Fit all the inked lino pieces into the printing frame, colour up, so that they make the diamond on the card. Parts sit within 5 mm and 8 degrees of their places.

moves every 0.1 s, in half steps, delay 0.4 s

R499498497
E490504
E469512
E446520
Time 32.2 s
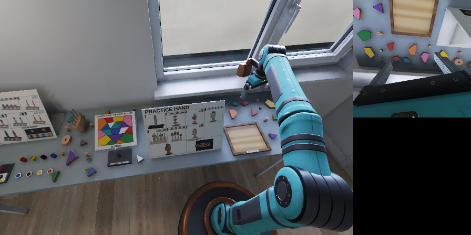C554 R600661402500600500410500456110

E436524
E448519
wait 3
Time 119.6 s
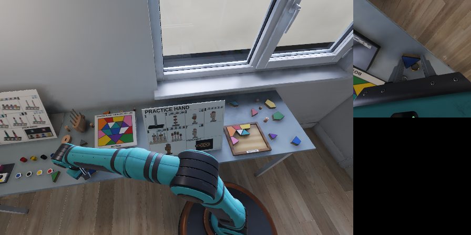C554 R387719317500600500449500414044

R503450501
R503450501
R503464501
hold
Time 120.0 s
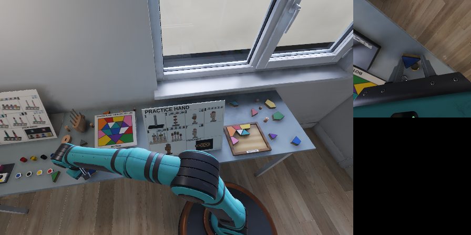C554 R388718317500600500449500414044

hold
hold
R530488499500502500500
R560478499
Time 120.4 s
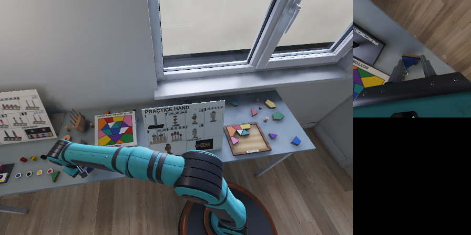C554 R388711317500600500449500414044

R600466500500504500500
R627460505500506500500
R647460511500510500500
R659460514500512500500
R666460517500512500500
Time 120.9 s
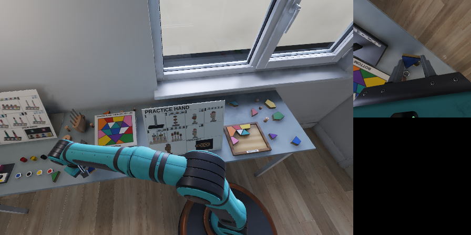C554 R391710317500600500448500414044

R669460519500514500500
R669462521500514500500
R668462524499514498500
R669462527500512497500
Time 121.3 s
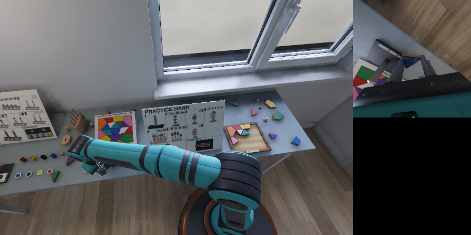C554 R414704318500600500444500417044

R669460529500510497500
R669460532
R668460533
R668462537
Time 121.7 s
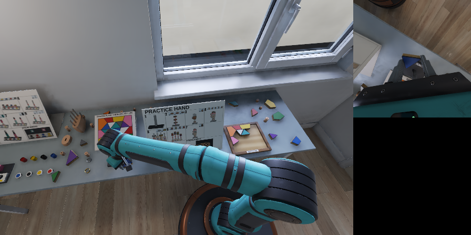C554 R442698322499600500438499422044

R667462540
R667462543
R664460545
R664460548
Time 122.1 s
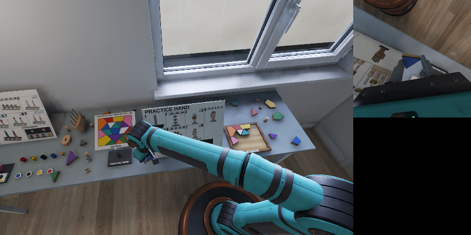C554 R474691328499600500434499425044

R664462551502502499500
R659464552502504499500
R654464551502506499500
R647464554500508497500
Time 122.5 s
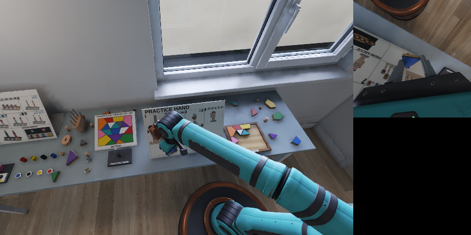C554 R498686334499600499434499425044

R646464554502510496500
R645464556502512496500
R643464557502514496500
R644466560500516497500
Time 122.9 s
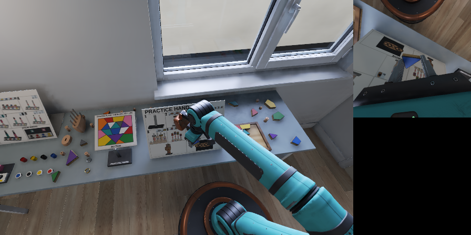C554 R528679344498600500433498426044

R644472564500520497500
R647486568500522497500
R648504570501524496500
R639536566501524496500
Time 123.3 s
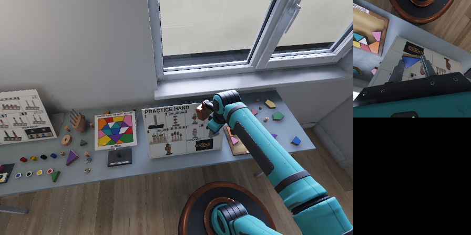C554 R549674352499600500428499430044

R613582555501520496500
R581622542501516498500
R549644527
R527644517501506498500
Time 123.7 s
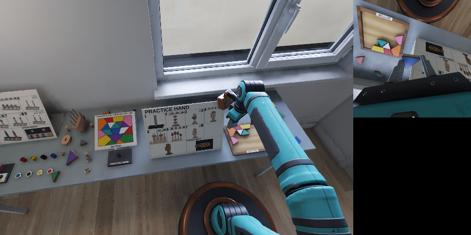C554 R573672362499600499420499440044

R515628509
R510606506
R507576504
R504550500
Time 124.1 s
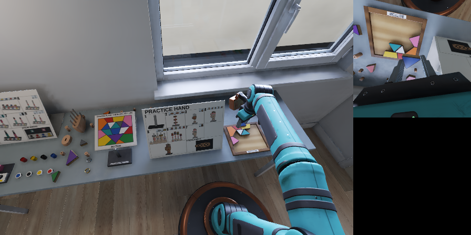C554 R589692371499600499414499449044

hold
R501508498
hold
hold
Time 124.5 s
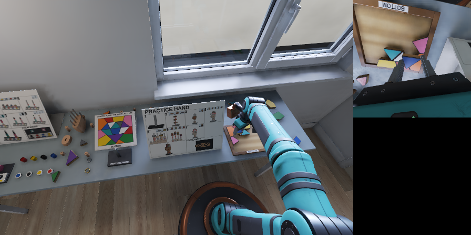C554 R591710372500600499414500449044

hold
hold
R498498499
R497498498
hold
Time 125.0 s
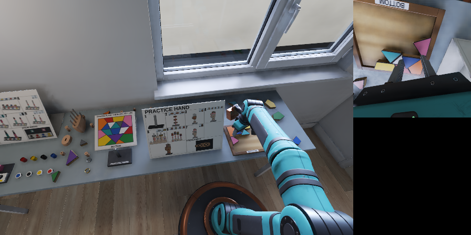C554 R591712372500600500414500449044

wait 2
R501502498
R501506498
R501512498
R499514497
R499516497
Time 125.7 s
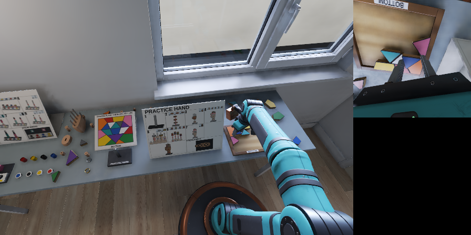C554 R590712372500600500414500449044

R499516497
R500514500
R502510501
hold
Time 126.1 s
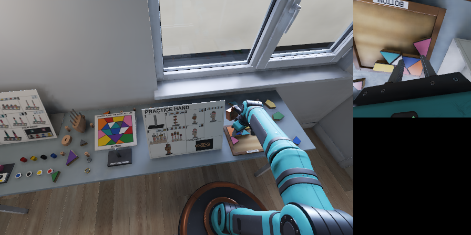C554 R590714372500600500414500449044

hold
hold
R498498499500500500509
hold
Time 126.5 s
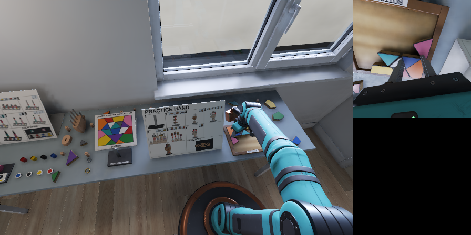C554 R590716372500600500414500449044

hold
hold
R501496498
R501488498
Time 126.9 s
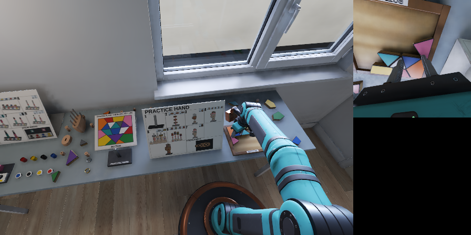C554 R591717372500600500414500449053

R501480498
R499480497
R499488497
hold
hold
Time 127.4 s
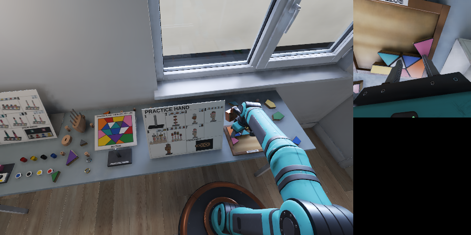C554 R591716373500600500414500449053

R520492517500494500500
R544484535500484500536
R574478563500474500500
R592478579500466500500
R609482592500458500500
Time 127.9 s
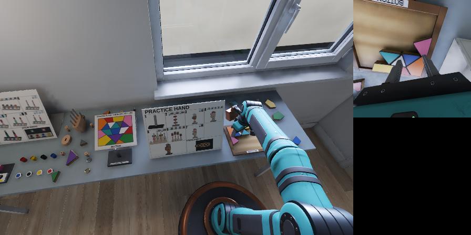C554 R591714373500600500414500449053

R620490600501452498500
R625494603501448498500
R625498607501446499500
R623498605502446499500
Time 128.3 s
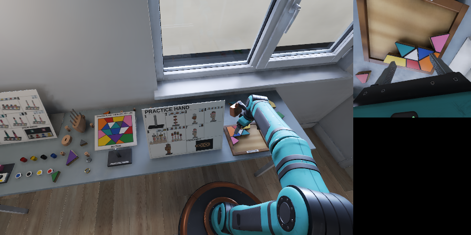C554 R600711381500600500421499439089

R623498606502444499500
R621498604501444497500
R621498603501444497500
R616502598499444498500
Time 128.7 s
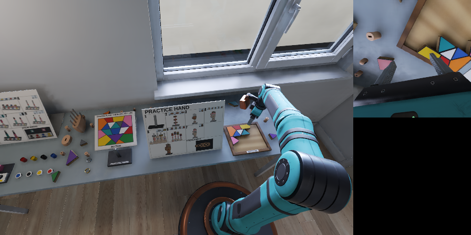C554 R623710401499600500445499416089

R612506594500446500500
R597510581500454500500
R579512566502462500500
R557510549502472498500
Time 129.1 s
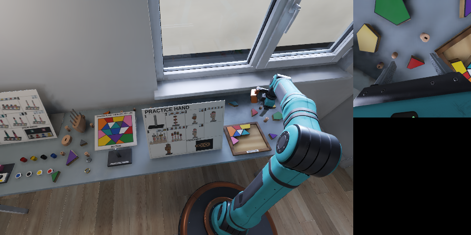C554 R642710417500600500471500404089

R538506532502480498500
R521502517
hold
R502496500
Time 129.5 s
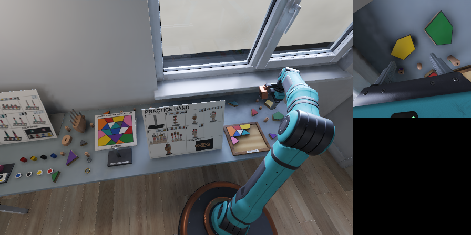C554 R659712432499600499499499400089

hold
hold
hold
R500510498500498500500
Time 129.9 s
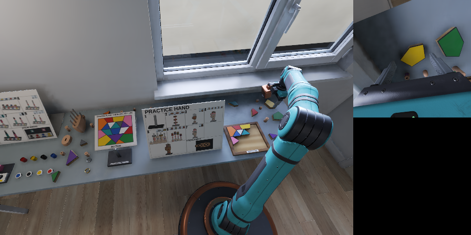C554 R664714436500600500508500400089

R500522498
R500530498
R498526498
R498516498
R498508498
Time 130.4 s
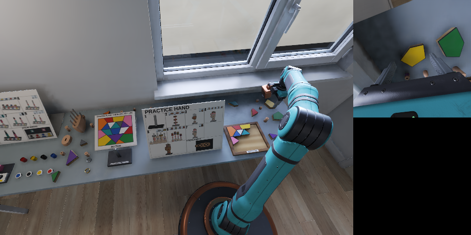C554 R664714436500600500509500400089

hold
R500500498
R500498498500500500482
hold
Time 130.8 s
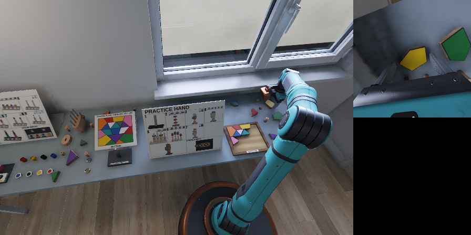C554 R664719436500600500509500400089

hold
hold
R498492498
R498482498
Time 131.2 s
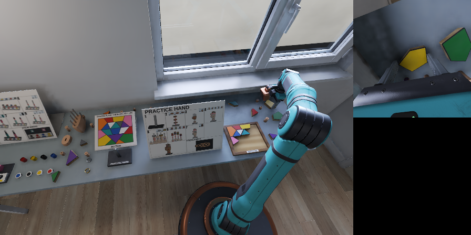C554 R664719436500600500509500400074

R498466498
R500450498
R500450498
R500464498
hold
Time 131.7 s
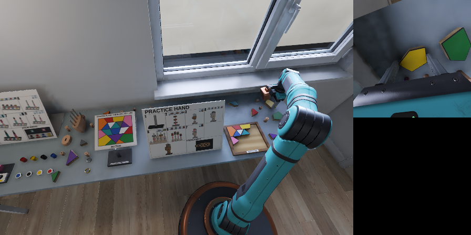C554 R664717436500600500509500400074

hold
hold
R484490480500510500500
R469482463500520500500
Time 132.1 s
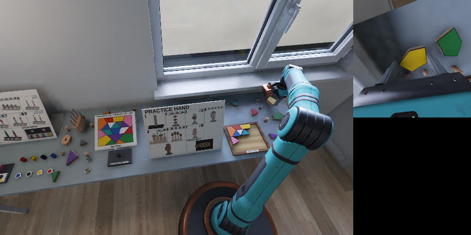C554 R664711436500600500509500400074

R447472438502534500500
R433468421502544500500
R421474406500552500500
R414482398500556500500
R409490395500558500500
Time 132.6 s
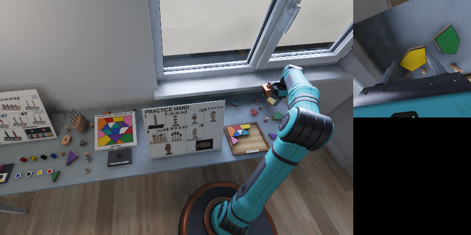C554 R662711434500600499504500400074

R406494391500560500500
R406496390501560502500
R408498390499560503500
R408498391499558503500
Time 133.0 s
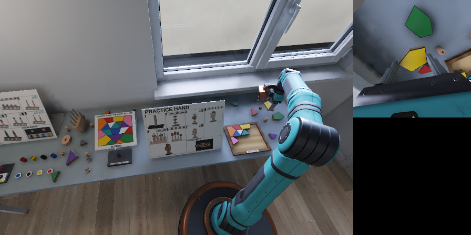C554 R648707418500600500472500404074

R405496391498558501500
R405496389500558500500
R405496389500556500500
R406498388500556500500
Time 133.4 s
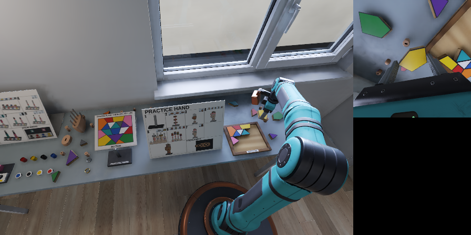C554 R633706399500600500441500419074

R405500390499554502500
R408504391499552502500
R411510396499548502500
R425516410500540500500
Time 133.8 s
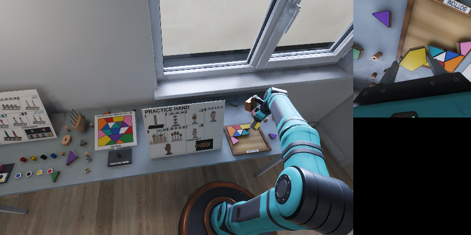C554 R619706383500600500420501441074

R436522426500534500500
R454522446500524500500
R469518463500516502500
R484510479
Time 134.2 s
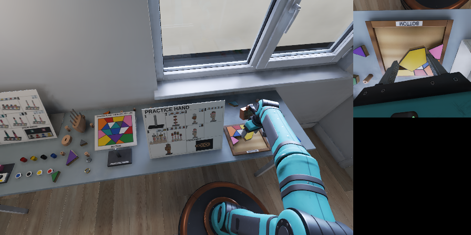C554 R601708363500600500404500471074

hold
hold
hold
R500502498
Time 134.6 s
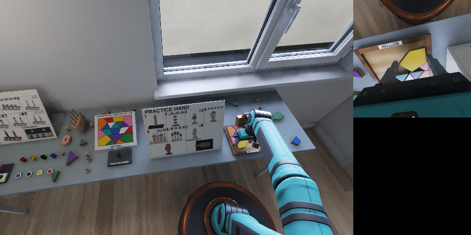C554 R594711355501600500401501484074

R501506496
R501512496
R502514498
R502518500
R500518500
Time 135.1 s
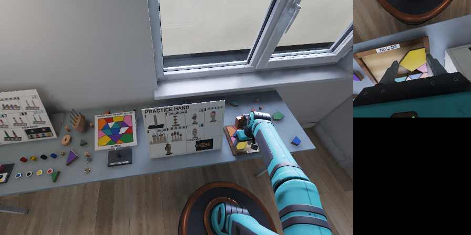C554 R593712354500600500401500485074

R498518498
R496516497
hold
hold
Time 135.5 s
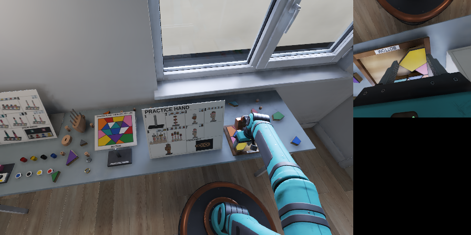C554 R593715354500600500401500485074

hold
hold
R500500498500500500514
R500500498500500500509
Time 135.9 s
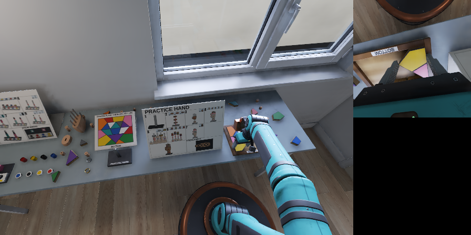C554 R593718354500600500401500485074

hold
hold
R500490498
R500478498
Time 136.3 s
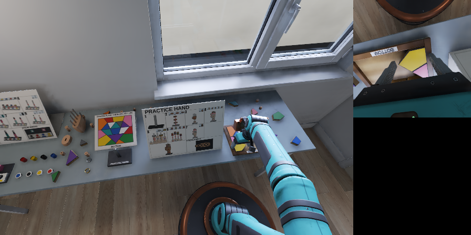C554 R593718353500600500401500485084

R500472498
hold
hold
R500496500
hold
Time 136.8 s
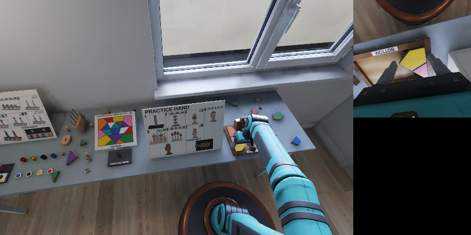C554 R593715353500600500401500485083

hold
R503492519500512500500
R506488543500524500488
R510480576500542500500
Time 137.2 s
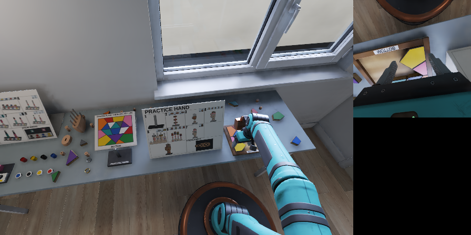C554 R593714354500600500401500485083

R511478597500552500500
R514480615500562500500
R514486623502568500500
R516492627502572500500
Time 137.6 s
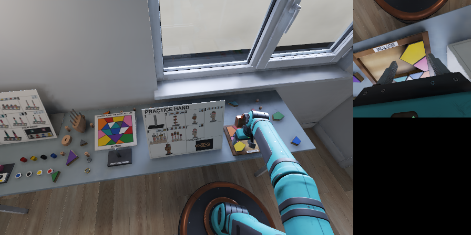C554 R593713359500600500400500497071

R516496630502574500500
R516498630500574500500
R516498631500572500500
R514498629502572499500
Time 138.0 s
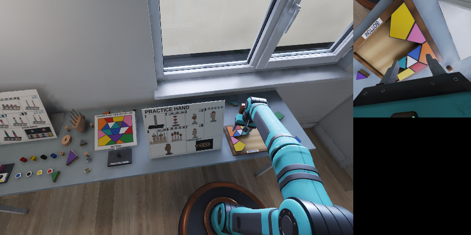C554 R595710377500600499404500529071

R514500628502572499500
R514504624501572499500
R513508618501568498500
R512510603503558499500
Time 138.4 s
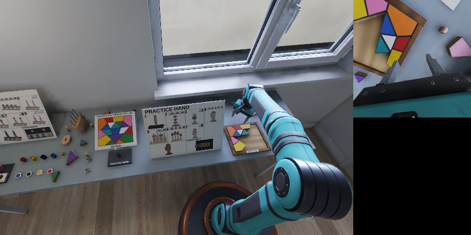C554 R599710402500600499429500571071

R509510585502548501500
R507508563502536501500
R505506544500524500500
R502502523501514498500
